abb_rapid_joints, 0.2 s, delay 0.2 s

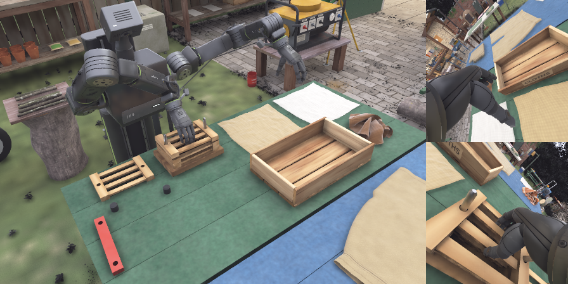R joints 132 -1 -110 127 83 -72 131, 341 63 89, -1 -1 -100, 100 -4 -1, 50, tips 13 9 105, 18 71 105, 3 71 105, -10 71 102, -23 67 92. L joints 156 79 -129 100 -93 81 -151, 477 455 251, 0 -1 -100, -98 -21 0, 81, tips 13 10 103, 18 -89 104, 3 -90 105, -11 -90 102, -24 -88 86. Torso joints 580. Base. Camera 1284 -450 858, -66 44 -60, 59 80 -6
T_ROB_R: MoveAbsJ [131.9,-1.4,-110.1,127.4,82.8,-72.2,130.7], vmax, fine, tool0;
T_ROB_R: g_MoveTo 49.9;
T_ROB_R: Set_thumb [13.1,8.6,104.6];
T_ROB_R: Set_index [18.0,71.1,105.4];
T_ROB_R: Set_middle [3.0,71.2,105.3];
T_ROB_R: Set_ring [-10.3,71.2,101.8];
T_ROB_R: Set_little [-23.1,66.9,91.8];
T_ROB_L: MoveAbsJ [155.7,79.3,-129.0,99.5,-93.2,81.3,-150.9], vmax, fine, tool0;
T_ROB_L: g_MoveTo 80.6;
T_ROB_L: Set_thumb [12.7,10.4,103.3];
T_ROB_L: Set_index [17.7,-89.1,104.2];
T_ROB_L: Set_middle [3.3,-89.6,105.2];
T_ROB_L: Set_ring [-10.5,-90.1,102.1];
T_ROB_L: Set_little [-23.7,-87.9,85.7];
Set_torso [580.2];
Set_base [0.0,0.0,0.0];

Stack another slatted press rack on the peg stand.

T_ROB_R: MoveAbsJ [129.2,-1.8,-110.4,127.5,80.4,-73.7,132.0], vmax, fine, tool0;
T_ROB_R: g_MoveTo 34.9;
T_ROB_R: Set_thumb [15.1,46.5,93.7];
T_ROB_R: Set_index [17.5,50.0,102.3];
T_ROB_R: Set_middle [3.3,59.2,103.2];
T_ROB_R: Set_ring [-10.0,65.3,101.4];
T_ROB_L: MoveAbsJ [155.6,79.2,-129.0,99.4,-93.1,81.2,-150.9], vmax, fine, tool0;
Set_base [0.0,-0.1,0.0];
